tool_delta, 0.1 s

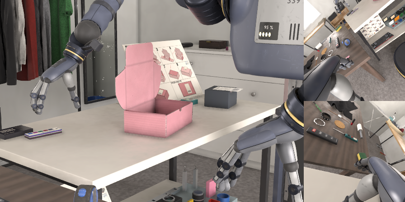R -258 262 1174, 2 100 0, -85 2 -52, 95, tips 15 -8 124, 21 102 125, 4 102 125, -12 103 122, -28 99 105. L 176 283 655, 0 100 0, 78 0 -63, 96, tips 15 12 123, 21 -106 124, 4 -106 126, -13 -106 122, -28 -104 102. Base. Camera 413, 0 21 98, 100 0 0

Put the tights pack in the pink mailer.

R456504500499500519501t500500500m500500500r500500500l499502499 L500500500t500500501i500500500m500500500r500500500l500500501 B500500500
